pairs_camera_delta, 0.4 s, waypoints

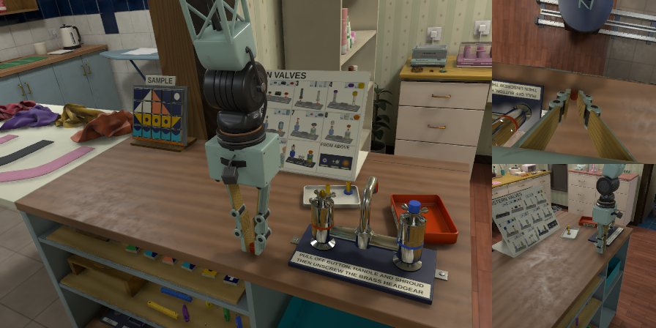R 15 164 786, 10 88 46, -89 -13 44, 18. Camera 1399, -10 -88 -46

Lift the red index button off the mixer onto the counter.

position x=+1 y=+7 z=+4 rotation rx=+0.2 ry=+0.0 rz=-0.1 grip=-9
